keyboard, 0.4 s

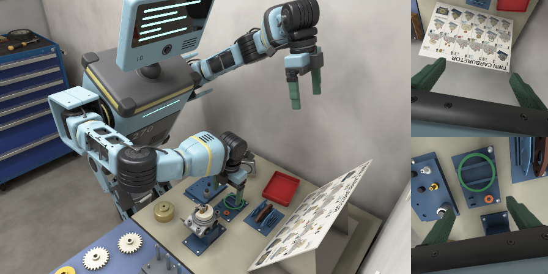R 97 749 739, -1 100 1, 74 1 -67, 88. L 283 360 719, 24 95 -21, 67 0 74, 110. Base. Camera 833, 2 57 82, 100 -3 0

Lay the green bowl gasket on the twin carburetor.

R> d28 f40 w27
